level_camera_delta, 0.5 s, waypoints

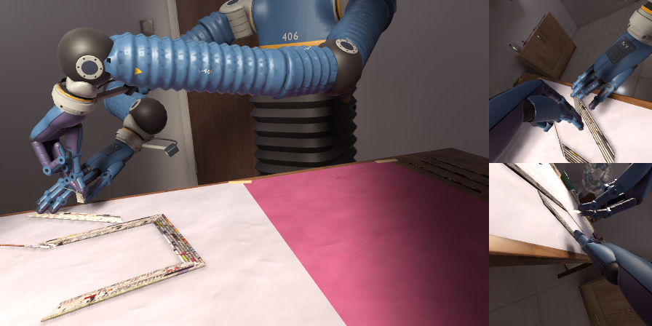R -334 301 754, -27 96 -8, -56 -22 -80, 31, tips 62 120 83, 27 160 111, 4 172 117, -18 163 112. L -319 199 632, 4 100 -1, 96 -4 -29, 0, tips 12 -28 144, 16 -40 142, 6 -36 76, -9 -36 58. Camera 1014, -2 28 96, 100 8 0

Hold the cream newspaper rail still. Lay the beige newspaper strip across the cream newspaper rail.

R500501500502500499499t500500500i500499502m500500500r500500500 L502541500t505461493i507532479m501500496r500500500
